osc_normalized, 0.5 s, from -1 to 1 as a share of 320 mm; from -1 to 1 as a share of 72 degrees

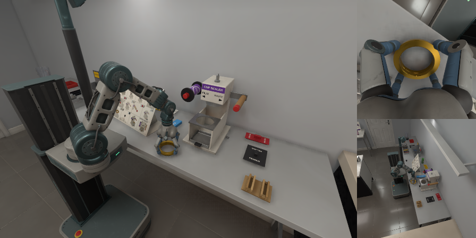R 357 301 27, 0 0 -100, -96 27 0, 110, tips 0 -63 157, 64 0 157, 0 66 157, -65 0 157. Base. Camera 757 -292 647, -42 75 -52, 87 50 2

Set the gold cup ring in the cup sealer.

[0.009, -0.002, 0.129, 0.002, 0.007, -0.014, -0.18, 0.000, 0.000, 0.000, 0.000, 0.000, 0.000, 0.000, 0.000, 0.000, 0.000, 0.000, 0.000, 0.000, 0.000, 0.000]
